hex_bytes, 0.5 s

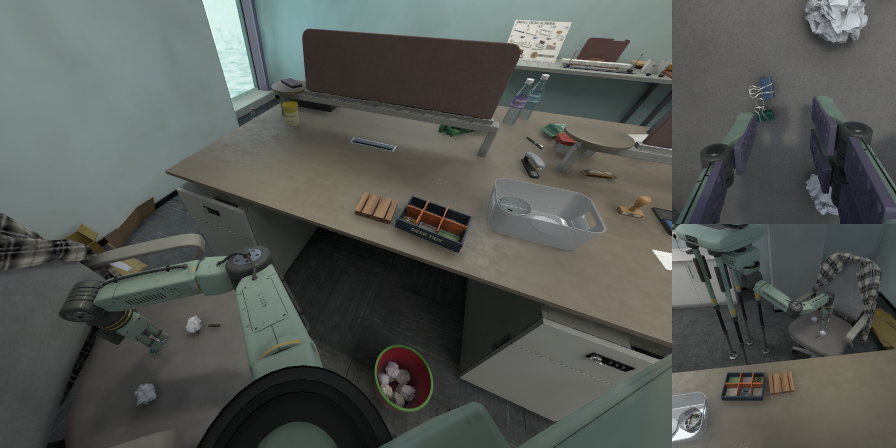R -538 733 252, -2 100 4, 94 3 -33, 41. Base. Camera 1335, 0 72 70, 100 0 0

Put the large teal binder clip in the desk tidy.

70F6EE8AE7977B57E3A88800800800
